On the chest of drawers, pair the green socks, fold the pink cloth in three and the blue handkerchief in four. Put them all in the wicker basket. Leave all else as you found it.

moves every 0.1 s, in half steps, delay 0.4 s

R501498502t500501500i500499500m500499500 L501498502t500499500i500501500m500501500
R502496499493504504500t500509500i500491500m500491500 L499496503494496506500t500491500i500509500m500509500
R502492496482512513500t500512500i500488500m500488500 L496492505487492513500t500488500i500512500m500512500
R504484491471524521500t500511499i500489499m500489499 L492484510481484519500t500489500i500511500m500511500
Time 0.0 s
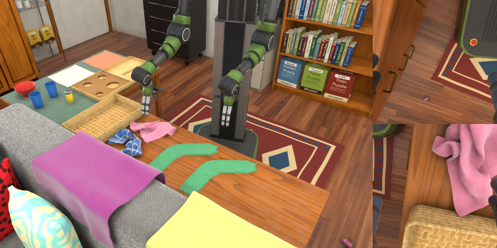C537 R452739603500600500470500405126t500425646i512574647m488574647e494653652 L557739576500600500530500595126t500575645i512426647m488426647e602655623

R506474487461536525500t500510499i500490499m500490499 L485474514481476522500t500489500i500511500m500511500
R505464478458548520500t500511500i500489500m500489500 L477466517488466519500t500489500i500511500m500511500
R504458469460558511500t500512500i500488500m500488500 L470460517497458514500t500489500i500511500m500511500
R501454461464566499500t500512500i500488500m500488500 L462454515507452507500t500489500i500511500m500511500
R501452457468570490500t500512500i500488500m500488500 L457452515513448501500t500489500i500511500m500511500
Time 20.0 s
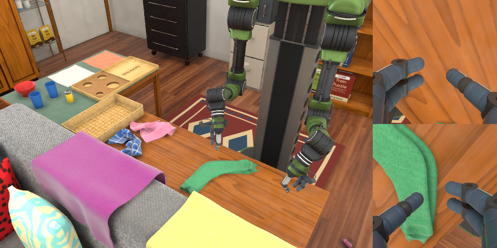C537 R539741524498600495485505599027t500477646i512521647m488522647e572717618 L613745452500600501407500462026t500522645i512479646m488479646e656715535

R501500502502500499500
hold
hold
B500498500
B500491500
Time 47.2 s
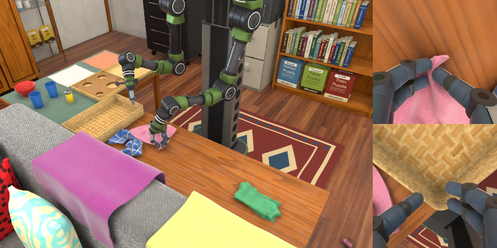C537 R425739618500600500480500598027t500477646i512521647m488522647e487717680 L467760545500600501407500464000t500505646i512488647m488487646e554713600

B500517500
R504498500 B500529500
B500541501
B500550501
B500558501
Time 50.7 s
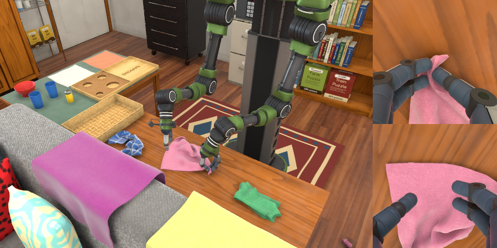C537 R479745525500600501506499600042t500470646i512529647m488529647e529712612 L528760500501600500407501463000t500505646i512488647m488487646e614713556

R499514484
hold
hold
hold
hold
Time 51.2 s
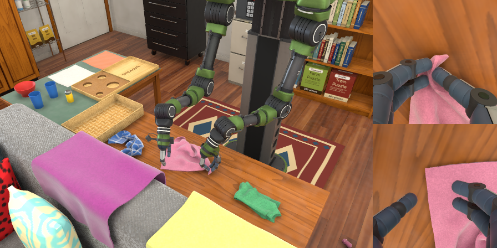C537 R476752509500600501514499599042t500470646i512529647m488529647e524706599 L528760500501600501407501463000t500505646i512488647m488487646e615713556

hold
R498500501
hold
R498498501
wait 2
R501516502
R500534504
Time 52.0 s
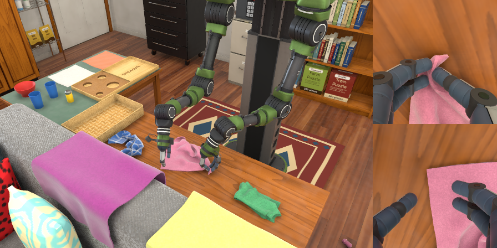C537 R476753508500600500514500599042t500470646i512529647m488529647e524706599 L528760500501600501407501463000t500505646i512488647m488487646e615713556

R500550504
R500550504
R501542502
R501532502
R501518502
hold
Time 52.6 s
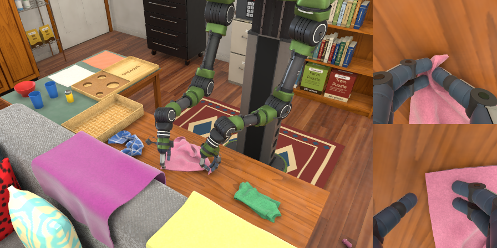C537 R476758509500600500514500599042t500470646i512529647m488529647e524706600 L528760500501600501407501463000t500505646i512488647m488487646e615713556

hold
Rm500500499
Ri500501500
hold
Rt500505500i500495500m500496500
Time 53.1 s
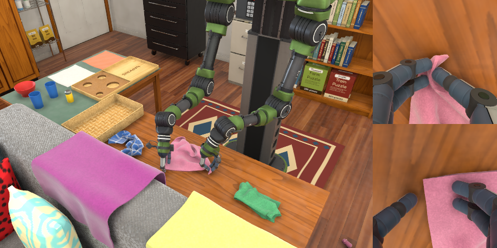C537 R476763509500600500514500599042t500470646i512529647m488529647e524706600 L528760501500600500407501463000t500505646i512488647m488487646e615713556

Ri500495500
Rt500506500
Rt500506500i500495500m500496501
Rt500506500m500496501
Rt500506500i500496500m500496500
Rt500506500i500495500m500495500
Rt500506500m500495500
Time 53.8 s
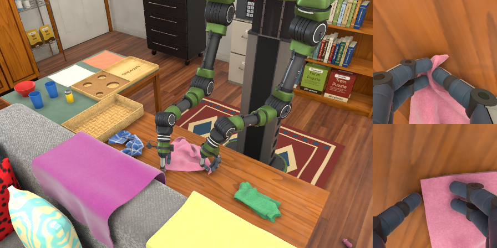C537 R476763509500600501514500599033t500476646i512525646m488526646e524706600 L528760501500600500407501463000t500505646i512488647m488487646e614713556

Rt500506500i500496500m500495500
Rt500506500i500496500m500495500
Rt500506499i500496500m500495500
Rt500506499i500496500m500496500
Rt500505500i500496500m500496500
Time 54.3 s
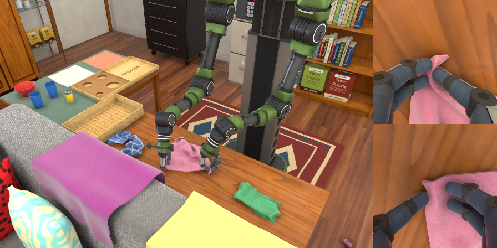C537 R476763509500600501514500599018t500485646i512520646m488521646e524706600 L528760501501600500407501463000t500505646i512488647m488487646e614713556

Rt500504500i500496500m500496500
Rt500504500i500496500m500496500
Rt500505500i500496500m500496500
Ri500496500m500495500
Ri500495500
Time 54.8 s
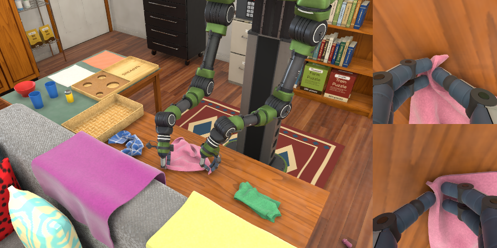C537 R476763509500600500514500599005t500493645i512515646m488515646e524706600 L528760501500600500407501463000t500505646i512488647m488487646e614713556

Rt500501499i500494500m500499500
Rt500504498i500498499m500498499
Rt500508496i500495498m500494498
Rt500513495i500492497m500491497
Rt500514493i500490496m500489496
hold
hold
R501504502
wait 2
R501478502 L502474499
R500450500499502498500 L501448497
R501416497 L500416493498502501500
R501392497 L502398492
R502378496 L501384487
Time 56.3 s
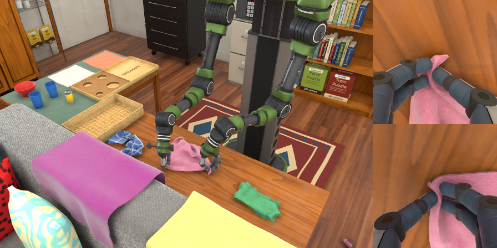C537 R476763509500600500514500599000t500496646i512514647m488514647e524706600 L528760501500600500407501463000t500505646i512488647m488487646e614713556

R501372494 L501376483500502500500
R500368493500502500500 L501374478
R499368491 L500374474
R500368488 L499376468
R500370486500502500500 L498376459
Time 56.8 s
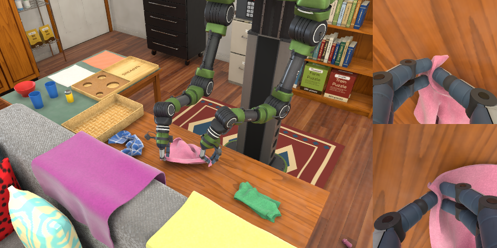C537 R476744508500600499515500599000t500496646i512513647m488513647e523705598 L528741499500600500407500464000t500505646i512488647m488487646e611711553

R503376482500504500500 L497382447500498500500
R502384477 L497388436500494500500
R505394471495504503500 L495400421500492500500
R506408465484506508500 L492412408500490500500
R508428464467506516500 L490430402500488500500
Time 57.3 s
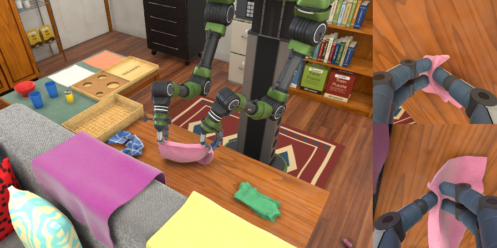C537 R475720506500600499516501599000t500496646i512513647m488513647e519700591 L527718493500600500406500465000t500505646i512488647m488487646e603706545

R512448466452508521500 L488448403500488500500
R513468473444508524500 L489466415500488500500
R512482478442508525500 L488478429498490501500
R511488484450506522500 L491488444498492501500
R507492489460504518500 L493492459498494501500
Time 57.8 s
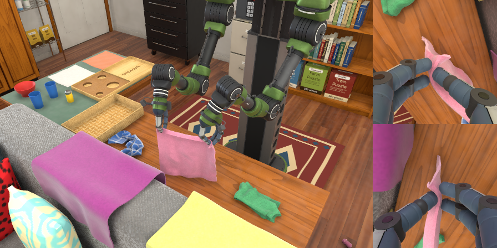C537 R476697498494599488520513597000t500496646i512513647m488513647e518696584 L525697474500600500409500459000t500505646i512488647m488487646e591692527

R506496494474502512500 L496496474
Rm500491497
L501498497
hold
R501498502
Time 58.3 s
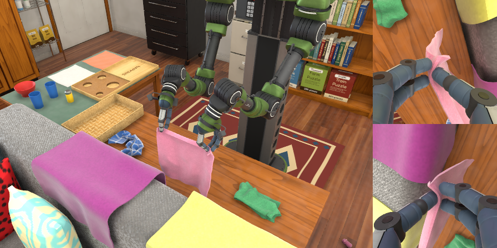C537 R478694493479588457519547586000t500496646i512513646m488513646e525704594 L523693461500600500412500453000t500505646i512488647m488487646e588686521

hold
hold
hold
L499498503
hold
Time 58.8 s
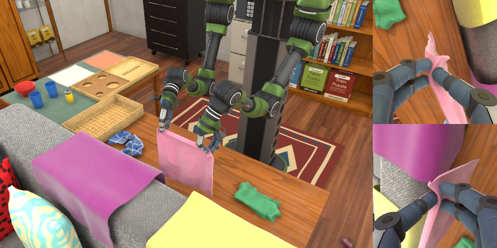C537 R478694493477585452518552583000t500496646i512513646m488513646e526706597 L523693459500600500412500453000t500505646i512488647m488487646e588685520

L500498504
hold
hold
hold
hold
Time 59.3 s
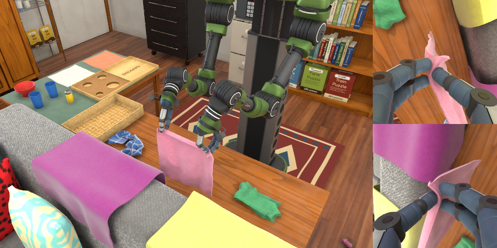C537 R478694493477585452518552583000t500496646i512513646m488513646e526706597 L522693459500600500412500453000t500505646i512488647m488487646e588685520

hold
hold
hold
hold
hold
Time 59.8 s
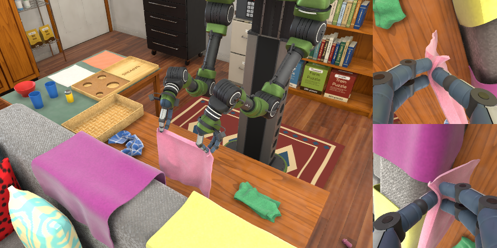C537 R478694493477585452518552583000t500496646i512513646m488513646e526706597 L522693460500600500412500453000t500505646i512488647m488487646e588685520

hold
hold
R501506502513498494500 L504506502
R504514502529496489500 L506516506
R507524503545494481500 L509530511
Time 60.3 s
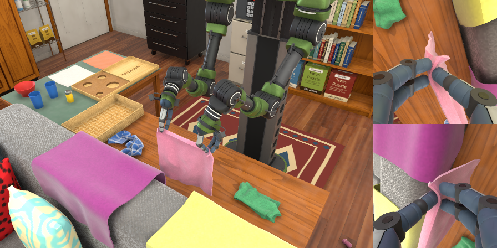C537 R478694493477585452518552583000t500496646i512513646m488513646e526706597 L522693460500600500412500453000t500505646i512488647m488487646e588685520

R513532513553492478500 L516538518
R532538539547492480500 L534546542
R553544568532492487500 L553548568499502498500
R568548592516492495500 L568550592499504498500
R573552600 L573550600
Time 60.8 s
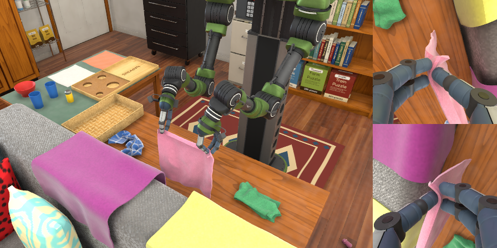C537 R478697493484593467520536591000t500496646i512513646m488513647e523700589 L523696460500600500412500453000t500505646i512488647m488487646e590688522

R570562595503494498500 L570562595502504499500
R563576585505494497500 L563576588
R556590578511494495500 L558590580502502499500
R553596573514494496500 L554598575
R552598571516494495500 L555600572
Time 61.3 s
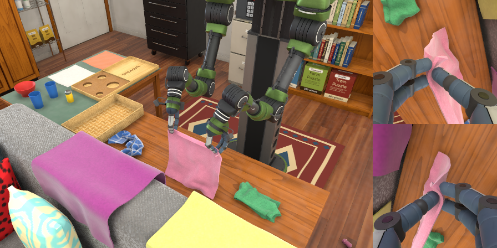C537 R489706507492598483517518597000t500496646i512513647m488513647e527705596 L533706474500600499411499454000t500505646i512488647m488487646e598700533

R552598571516496495500 L555600572
R550596568515496493500t500512494 L551594569
R547590563515496493500 L546588565
R539574554511496495500 L540574555
R531558542510496496500 L532558543
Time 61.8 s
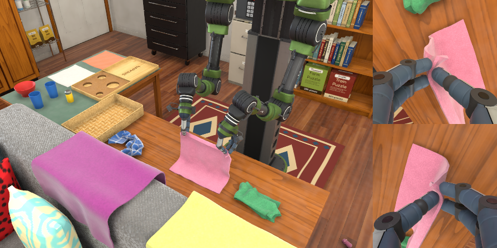C537 R502726525496599490513510599000t500497646i512513647m488513647e539715618 L547726492500600500411500455000t500505646i512488647m488487646e618713554

R519536526 L522536527
hold
hold
hold
hold
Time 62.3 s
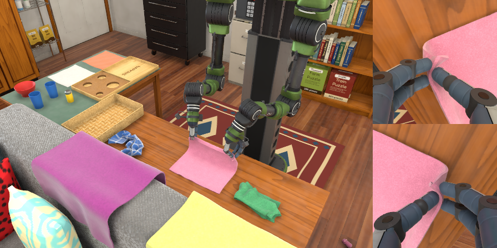C537 R511743536499600499510501599000t500497646i512513647m488513647e544716630 L555743504500600500411500455000t500505646i512488647m488487646e631716567

hold
hold
hold
hold
hold
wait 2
